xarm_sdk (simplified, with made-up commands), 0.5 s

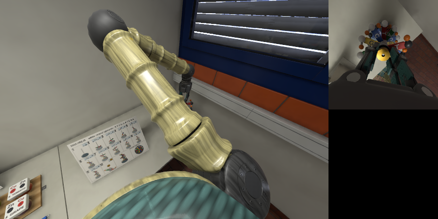R 520 -625 310, 1 -1 -100, -93 -36 -1, 31. Base. Head -42 43. Camera 111 -56 839, 54 -49 -68, -67 -74 0
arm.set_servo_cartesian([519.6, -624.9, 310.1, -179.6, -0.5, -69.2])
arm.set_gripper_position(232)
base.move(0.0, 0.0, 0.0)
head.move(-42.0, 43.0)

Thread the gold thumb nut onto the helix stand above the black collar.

arm.set_servo_cartesian([519.8, -625.4, 310.6, -179.7, -0.5, -69.6])
arm.set_gripper_position(2)
base.move(0.0, 0.1, 0.0)
